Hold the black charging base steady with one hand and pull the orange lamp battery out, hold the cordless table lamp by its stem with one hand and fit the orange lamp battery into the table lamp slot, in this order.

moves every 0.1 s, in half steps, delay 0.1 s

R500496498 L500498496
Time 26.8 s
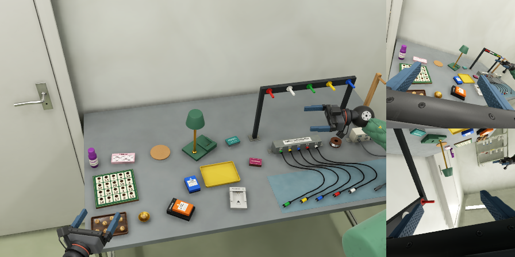C544 R621774552400507500500499400110e767821482 L435767434528507596594476474110e467836291

R500492496 L500494496
R500482496e498482506 L500484498e500488506
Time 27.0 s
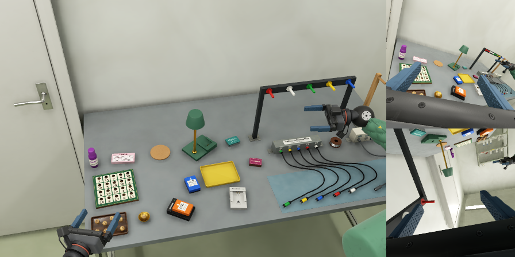C544 R621773553400507500500499400110e767821482 L435767434528507596594476474110e467836291

R500470496e498468506 L500470498e500474506
R500458498e498454506 L500456496e500462506
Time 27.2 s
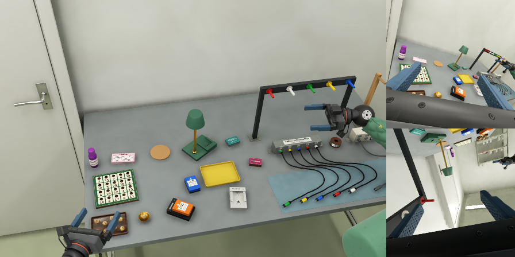C544 R621770552400507500500499400110e767818482 L435764434528507596594476474110e467833291

R502448496e498450508 L502448496e498456506
R500440496e498446510 L500442496e496452508
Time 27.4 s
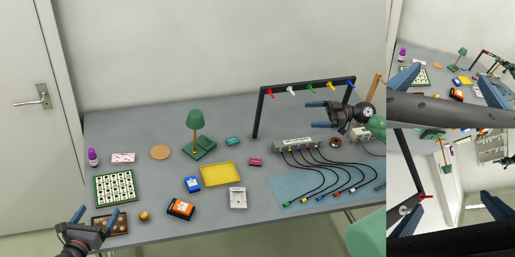C544 R621767552400507500500499400110e767816482 L435760434528507596594476474110e467831291

R500444498e498446510 L500446496e496452506
R500448498e498448508 L500450498e498454506
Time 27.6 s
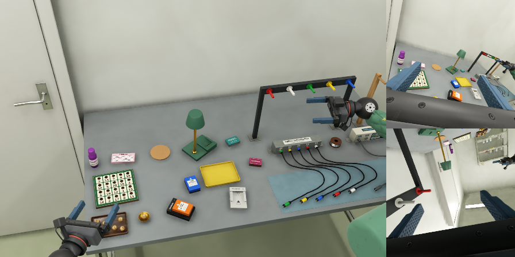C544 R621761552400507500500499400110e767811482 L435754434528507596594476474110e466826291

R500454496e498452506 L500456498e500458506
R500456496e498452506 L500458498e500460506
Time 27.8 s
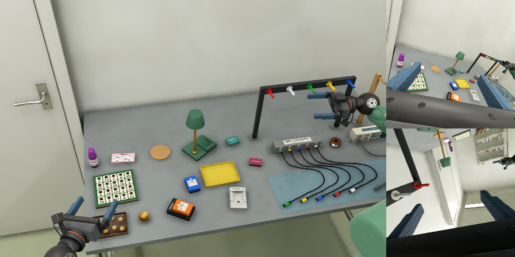C544 R621756552400507500500499400110e767806483 L435749434528507596594476474110e466821291

R500456498e500452506 L500456496e500460506
R500456498e498452506 L500456496e500460506
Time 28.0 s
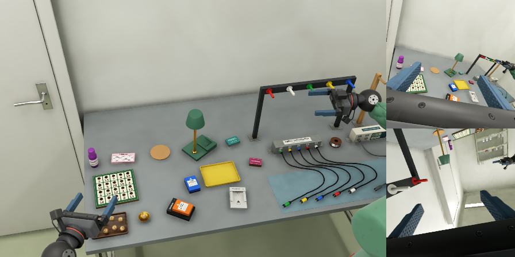C544 R621752552400507500500499400110e767801483 L435745434528507596594476474110e466816291

R500454496e498452506 L500456496e500460506
R502452496e498450506 L500454496e498458506
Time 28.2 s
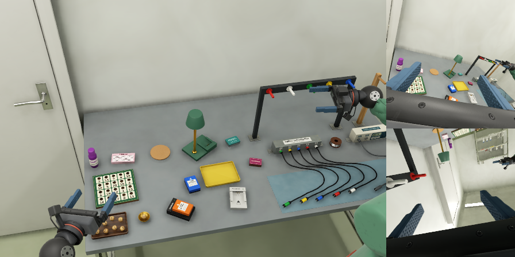C544 R621747553400507500500499400110e767797482 L435741434528507596594476474110e466812291

R502452496e498450506 L500452496e498458506
R500456496e498454506 L502456496e500460506
